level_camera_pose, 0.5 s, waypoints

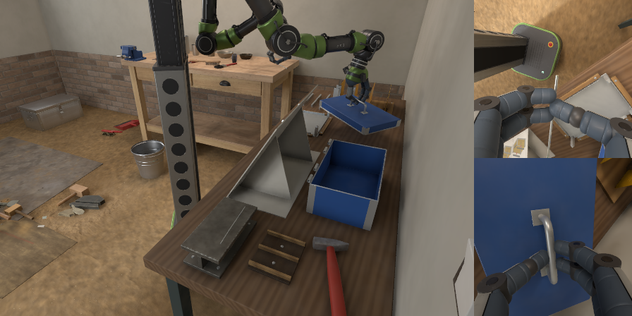R 502 398 1170, 32 93 17, 88 -36 31, 3, tips 0 -12 144, 12 8 146, -12 8 146. L 186 302 1426, -20 98 -6, 94 21 28, 0, tips 0 5 127, 12 -5 131, -12 -5 130. Base. Camera 551, -1 50 87, 100 2 0
R625600542532593517588464531003t500500500i500500500m500500500 L547576606480598494594521528000t500500500i500500500m500500500 B500500500

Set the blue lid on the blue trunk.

R625597545516593532542464583000t500519490i500485492m500486493 L546576606480598495594520528000t500484487i500515491m500514491
